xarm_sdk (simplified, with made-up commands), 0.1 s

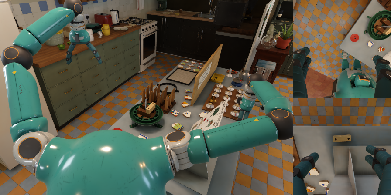R 362 -621 176, 0 0 -100, -88 47 0, 98, tips 0 -58 146, 12 56 146, -12 57 147. L 486 168 454, 0 0 -100, 0 -100 0, 126, tips 0 75 145, 12 -74 147, -12 -74 147. Base. Camera -339 -113 803, 82 -2 -57, -2 -100 1
right.set_servo_cartesian([362.4, -620.6, 175.7, -179.9, 0.1, -118.3])
right.set_gripper_position(658)
right.move_thumb(0.0, -58.2, 145.6)
right.move_index(11.5, 56.3, 146.3)
right.move_middle(-11.5, 56.7, 146.9)
left.set_servo_cartesian([485.6, 167.8, 453.9, 180.0, -0.1, 0.0])
left.set_gripper_position(850)
left.move_thumb(0.0, 75.1, 145.4)
left.move_index(11.5, -74.1, 146.5)
left.move_middle(-11.5, -74.1, 146.5)
base.move(0.0, 0.0, 0.0)

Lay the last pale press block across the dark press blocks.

right.set_servo_cartesian([363.4, -620.3, 117.2, -179.7, 0.3, -118.3])
right.set_gripper_position(665)
right.move_thumb(0.0, -58.5, 145.4)
right.move_index(11.5, 56.7, 146.2)
right.move_middle(-11.5, 57.1, 146.8)
left.set_servo_cartesian([485.5, 167.9, 454.1, 180.0, -0.1, 0.0])
